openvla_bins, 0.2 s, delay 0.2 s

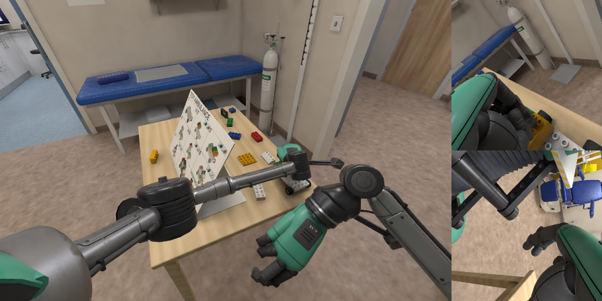R 93 212 391, -33 52 79, -60 53 -60, 76, tips 15 1 124, 24 92 125, 6 92 125, -10 40 66, -21 39 60. L 243 53 704, 17 53 83, -8 85 -53, 0, tips 21 -44 80, 17 -48 124, 6 -44 75, -10 -40 66, -22 -39 60. Base. Head 20 32. Camera 558, -5 -78 -63

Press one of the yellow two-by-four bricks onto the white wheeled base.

128 128 128 128 128 128 202 128 128 128 128 128 128 128 128 128 128 128 128 128 128 128 128 131 130 128 128 128 0 128 128 128 128 128 128 128 128 128 128 128 128 128 128 128 128 128 128 128 128
